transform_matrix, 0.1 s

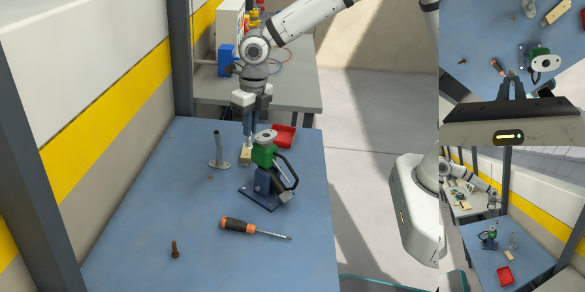R 574 34 278, 1 0 -100, -51 -86 0, 10. Base. Camera 448 816 744, 22 -81 -55, -97 -26 0
matrix: 0.861 -0.509 0.007 0.574 -0.509 -0.861 0.000 0.034 0.006 -0.004 -1.000 0.278; gripper: 0.010
base: 0.000 0.000 0.000

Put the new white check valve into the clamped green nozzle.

matrix: 0.860 -0.510 0.007 0.557 -0.510 -0.860 0.002 -0.010 0.005 -0.005 -1.000 0.304; gripper: 0.008
